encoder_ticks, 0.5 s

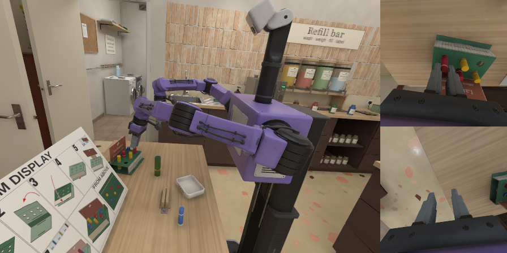R joints 122 69 62 106 -45 -108 78, 479 -346 156, 0 0 -100, 17 98 0, 34. L joints 99 -17 69 47 77 84 -152, 574 -148 92, 24 -4 -97, 18 98 0, 15. Torso joints 775. Base. Camera 349 645 512, -5 -93 -36, -100 2 9
3433,2837,2753,3256,1537,821,2941,34,3178,1854,2838,2583,2924,3005,323,15,775,0,0,2048

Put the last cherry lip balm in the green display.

3432,2836,2753,3254,1537,821,2940,34,3141,1848,2825,2572,2913,2975,338,0,775,0,0,2048
